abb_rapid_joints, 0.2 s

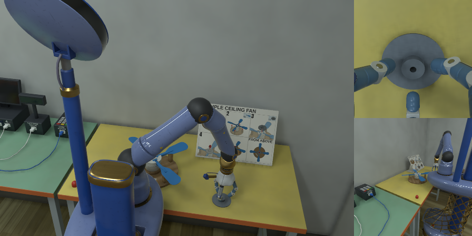R joints 74 43 14 112 -21 28 -27, 258 -380 38, 0 0 -100, 95 -31 0, 49, tips 0 -32 146, 28 17 147, -28 16 146. Torso joints 595. Base. Camera -931 -302 1210, 83 11 -54, 16 -99 4
MoveAbsJ [74.1,42.5,14.3,112.0,-21.4,28.0,-26.5], vmax, fine, tool0;
g_MoveTo 48.7;
Set_thumb [0.0,-32.2,146.5];
Set_index [27.8,16.6,146.9];
Set_middle [-28.2,16.3,146.5];
Set_torso [594.8];
Set_base [0.0,0.0,0.0];

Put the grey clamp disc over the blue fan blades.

MoveAbsJ [73.4,44.3,13.4,111.9,-21.9,26.2,-26.0], vmax, fine, tool0;
Set_thumb [0.0,-32.6,146.1];
Set_index [27.7,16.6,147.0];
Set_middle [-28.3,16.2,146.3];
Set_base [0.1,-0.1,0.0];
